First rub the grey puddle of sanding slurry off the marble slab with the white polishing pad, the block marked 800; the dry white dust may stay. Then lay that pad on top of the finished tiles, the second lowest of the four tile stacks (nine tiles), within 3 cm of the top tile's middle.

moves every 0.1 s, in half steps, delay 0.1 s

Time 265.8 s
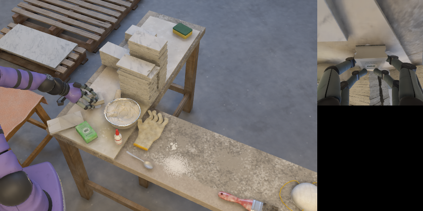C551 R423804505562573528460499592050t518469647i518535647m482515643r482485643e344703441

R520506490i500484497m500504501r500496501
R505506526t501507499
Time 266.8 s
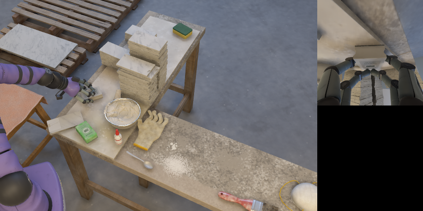C551 R419804516562573528460499592049t518468647i518534647m482509641r482492641e346706444

R528506431t501507498i499485497m500510503r500489503
R531506434t500506499i499487498m500510503r500490503
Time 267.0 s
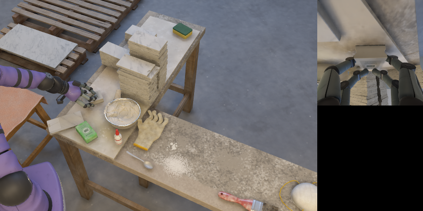C551 R422804509562573528460498592050t519469647i518535647m482514643r482487643e344704442

R531506451t500504500i499488498m500508502r500492502
R527506477t500506499i499484497m500502500r500499500
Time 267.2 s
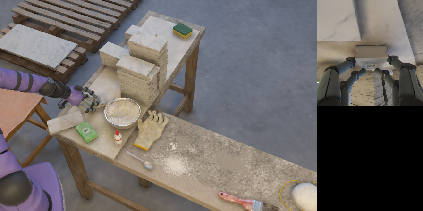C551 R425804503562573528460499592051t518469646i518535647m482519644r482482644e344702441

R511508512t500509498i499479495m500495498r500503499
R493506543t500510498i499477495m500493498r500505499
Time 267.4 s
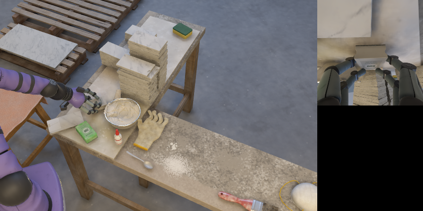C551 R427804501562573528460499592050t518468647i518534647m482520644r482481644e344702441

R478506564t500514497i499478495m500493498r500508498
R472506566t500520495i499476494m500491497r500510497
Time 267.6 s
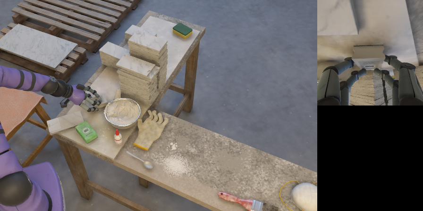C551 R426804507563573527461500592050t518465647i518531646m482515643r482484643e346703442

R471506562i499478494m500494498
R472506556t501520496i499479495m500497499r500503499
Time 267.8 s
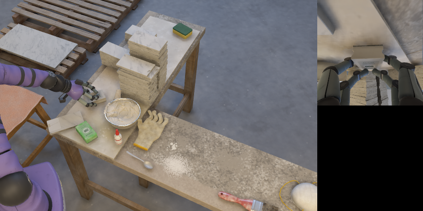C551 R423804514563573527461500592049t518465647i518530646m482511641r482490642e347705444

R475506539t501518496i499481496m500502501r500498501
R480506520t501516497i499484497m500505502r500494502
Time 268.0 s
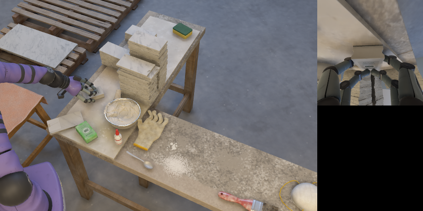C551 R420804520563573527461500592049t518465647i518530646m482509641r482491641e348707446

R487506510t500515497i499486497m500506502r500493502
Rt500514498i499486498m500506502r500494502
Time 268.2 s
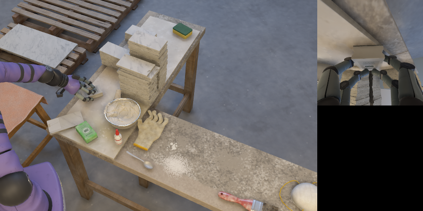C551 R419804520563573527461500592050t518465647i518531646m482512642r482488642e347707446

Ri499486497
Rt501517497i499483497m500499500r500502500
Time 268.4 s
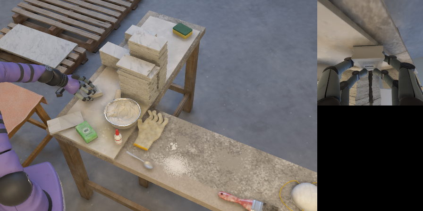C551 R419804521563573527461500592050t518465647i518531646m482515643r482485643e347707446

R497504502t501518496i499481495m500495498r500505498
R497494502t501519496i499480495
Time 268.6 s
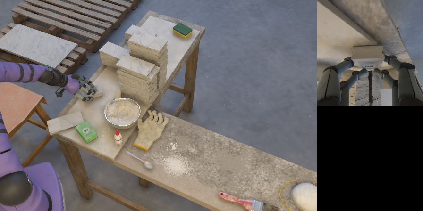C551 R418804521563573527461500592050t518465647i518531646m482515643r482485643e347707446

R499476506t500518496i499481496m500497499r500502499
R509448516499494498500t500516497i499482496m500501501r500498501
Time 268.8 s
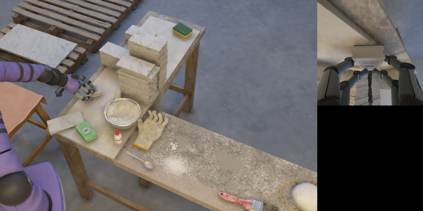C551 R418803521562573527460500592049t519466647i518531647m482512642r482489642e347707446

R518426527499488498500t500513497i499484497m500505502r500495502e528462487
R525418543499484498500t500511498i499486497m500507502r500493502
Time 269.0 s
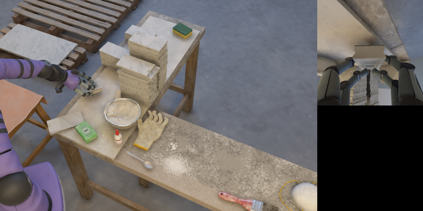C551 R419796523562573529457501590050t519467647i518532647m482512642r482488642e349704445

R533420557499480498500t500509498i499488498m500508502r500493502
R542428569498476497500i499489498m500506502r500494502
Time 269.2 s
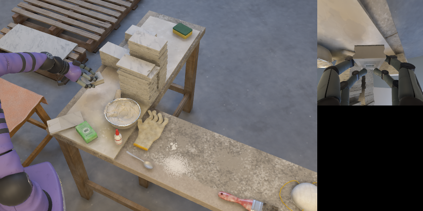C551 R422787529560573532452501587050t519467647i518533647m482516644r482484644e354700443

R546438573498476497500t500510498i499486497m500502501r500498501
R546450581499476498500t500513497i499482496m500496499r500504499
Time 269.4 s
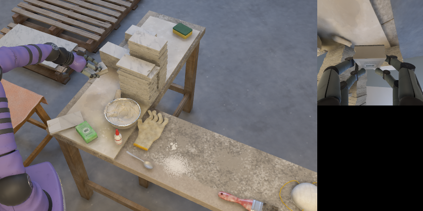C551 R427780537558573537444503583050t519467647i518533647m482520645r482480645e361697444

R550458585500476497500t500514497i499479495m500493498r500507498
R550470585500478497500i499480495r500506498
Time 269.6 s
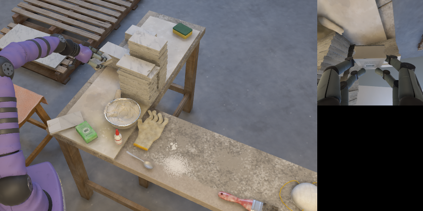C551 R434773548554572543435504576050t519467647i518533647m482517644r482483644e374699448

R548482584500478497500t500513497i499481495m500498499r500502499
R542492571500482497500t500511497i499483496m500502500r500498500
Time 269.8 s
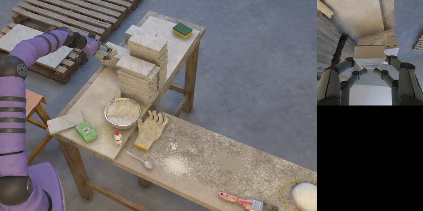C551 R438772556552572545431505572050t519467647i518533647m482514643r482486643e379701450

R531498557502488499500t500510498i499485497m500505501r500495501
R515502539t500509498i499487497
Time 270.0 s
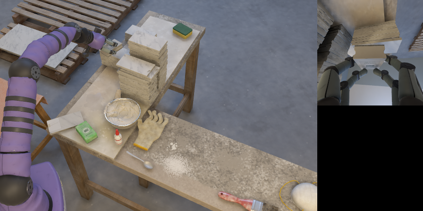C551 R442771563550572548427506568050t519467647i518533647m482515643r482485643e387707454

R514504522500498500500t500511498i499485497m500502501r500498501
R510502510t500513497i499481495m500497499r500503499
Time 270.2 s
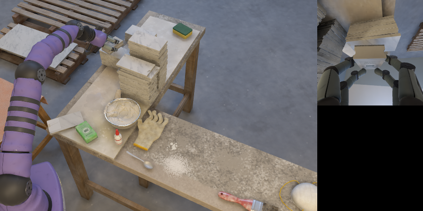C551 R444771567549572549425506566050t519467647i518533647m482518644r482482644e391714457

R505502504t500515496i499478494m500493498r500507498
R502500499t500515497i499478494
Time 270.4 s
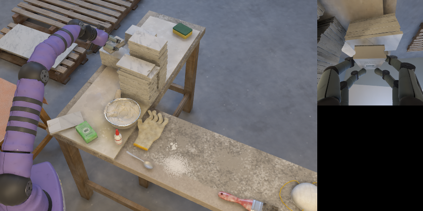C551 R444772568549572549425506566050t519467647i518533647m482517644r482483644e392714458

Ri499479495m500497499r500503499
R500500500t500513498i499481496m500502501r500498501
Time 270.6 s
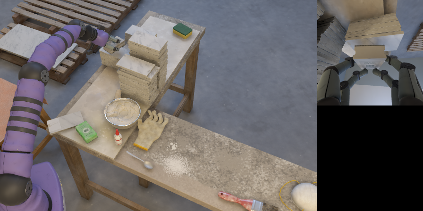C551 R445772568549572549425506566050t519467647i518533647m482513642r482488642e392714458

R499512506503500500500t500511498i500484497m500505502r500495502
R500524510505500504500t500510498i500486497m500506502r500494502
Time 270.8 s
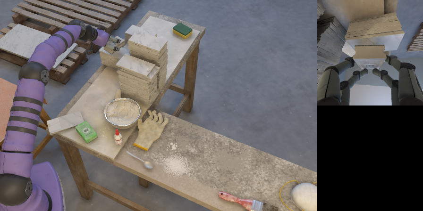C551 R445773568549571550425505566050t519467647i518533647m482514643r482486643e392715458

R500534513505498506500t500509499i500487498m500506502r500494502
R502540513505498506500
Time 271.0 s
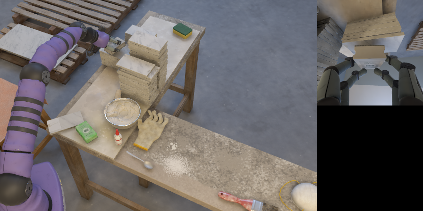C551 R445775569548572551425503566050t519467647i518533647m482517644r482483644e392716458

R503534510t500510498i500486497m500502500r500498500
R500522507i500485497m500499500r500501500
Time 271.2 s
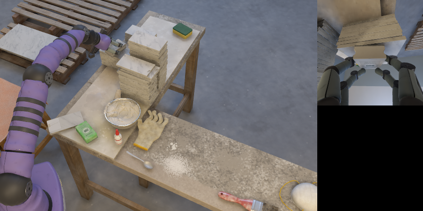C551 R445780571546572552425500566050t519467647i518533647m482520645r482480645e394718459

R500510503i500486497m500499500r500501500
Ri500485497m500499500r500501500
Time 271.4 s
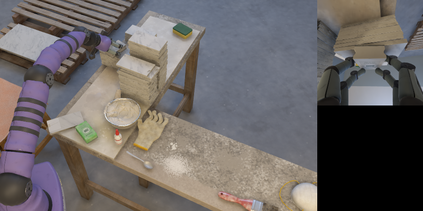C551 R445782571546572553425500566050t519467647i518533647m482519645r482481645e394720460

Rt500511498i500484497m500499499r500501499
Rm500498499r500502499
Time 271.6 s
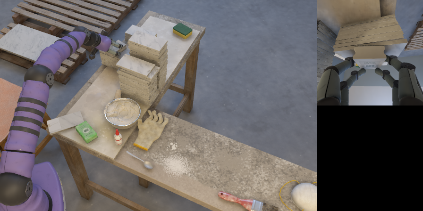C551 R445782571546572553425500566050t519467647i518533647m482519645r482481645e394720460

Rt500508499i500488498m500499500r500501500
R502504499t500503499i500496499m500501500r500499500
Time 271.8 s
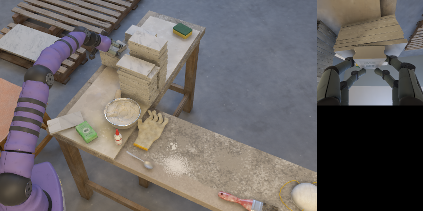C551 R446782571546572553425500566050t519467647i518533647m482518644r482482644e394720460

R500504500t500499500i500501500m500502501r500498501
Rt500498500i500501500m500503501r500497501
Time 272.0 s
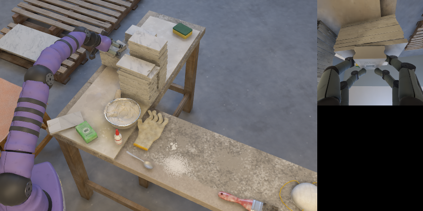C551 R446782571546572553425500566051t519467647i518534647m482518644r482482644e394720460

Rt500498500i500502500m500503500r500497500
Rt500498500i500502500m500503500r500497500
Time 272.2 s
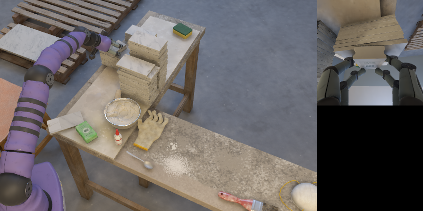C551 R445782571546572553425500566054t519465647i518534647m482520645r482480645e394721460

Rt500494500i500506500m500508501r500491501
Rt500490500i500511500m500517502r500483502
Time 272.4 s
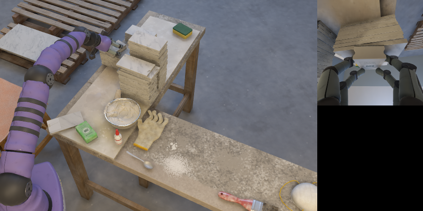C551 R445782571546572553425500566054t519464647i518534647m482522645r482479645e394721460

Rt500490500i500512500m500518502r500481502
Rt500497500i500506500m500518501r500481501
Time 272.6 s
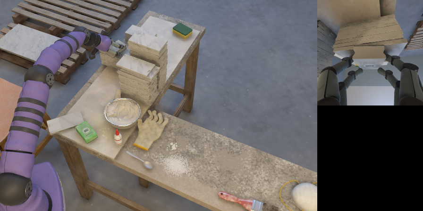C551 R445781572546571553425500566068t519458647i518541647m482530646r482471646e394721460

R502502496m500509500r500486500
R499494496t500503500i500501500m500503500r500496500
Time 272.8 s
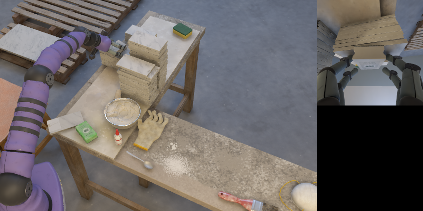C551 R445782571546571553425500566073t519455647i518544647m482540647r482459647e394721460

R495482494t500499500i500502500m500504500r500497500
R490462487r500499500
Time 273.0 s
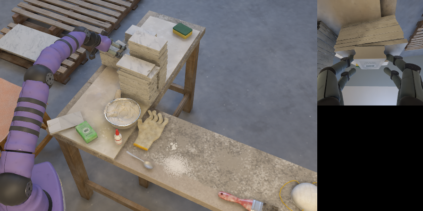C551 R445781571546572552425500566072t519457647i518544647m482542647r482456647e394720460

R486446478t500497500i500502500m500504500r500498500
R485434466t500496500i500504500m500505500r500496500
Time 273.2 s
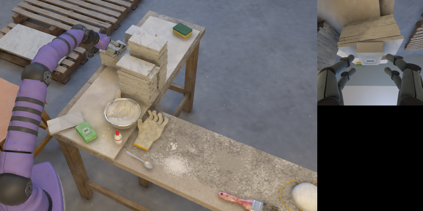C551 R444776569546572553425500566074t519455647i518545647m482545647r482455647e393716458

R486430455i500503500m500503500r500497500
R488432451t500495500i500505500m500505500r500495500
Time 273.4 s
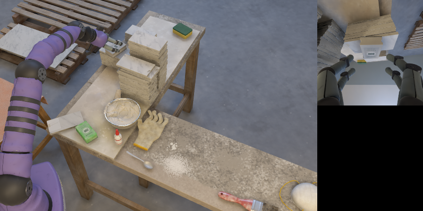C551 R443769565546571553425500566078t519453647i518547647m482547647r482453647e391709455

R488438454t500497500i500502500m500503500r500497500
R488448461t500496500i500504500m500504500r500496500
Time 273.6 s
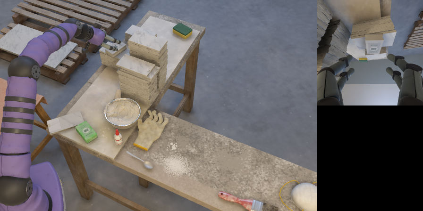C551 R440760559546571553424500565084t519450647i518550647m482550647r482450647e388697447

R496460468t500498500i500502500r500498500
R502474479t500498500i500503500m500503500r500497500
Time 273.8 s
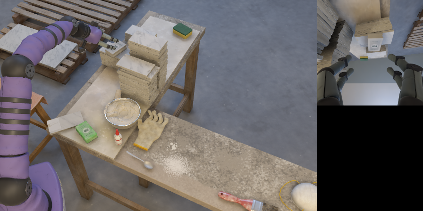C551 R439756556546571553424500566087t519449647i518551647m482551647r482449647e388695446

R502484489
R501494494r500499500
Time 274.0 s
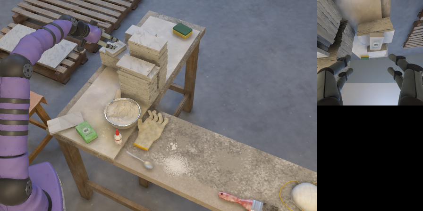C551 R440754554546571553425500566089t519448647i518552647m482552647r482448647e387692443

hold
hold
